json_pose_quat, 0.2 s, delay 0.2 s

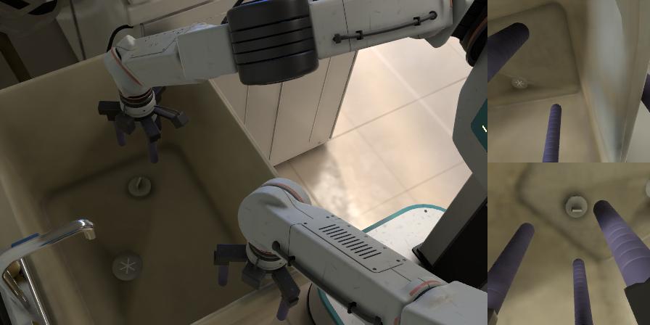R 543 -511 177, -1 0 -100, 0 100 0, 80. L 506 -92 266, 0 0 -100, 0 100 0, 116. Camera 765 198 1215, -31 -45 -83, -87 49 5
{"right": {"position": [0.543, -0.511, 0.177], "rotation": [0.004, 0.000, -1.000, -0.002], "gripper": 0.080}, "left": {"position": [0.506, -0.092, 0.266], "rotation": [0.000, 0.000, -1.000, -0.001], "gripper": 0.116}}

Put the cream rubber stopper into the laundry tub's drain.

{"right": {"position": [0.564, -0.512, 0.085], "rotation": [-0.001, -0.001, -1.000, 0.000]}, "left": {"position": [0.506, -0.092, 0.265]}}
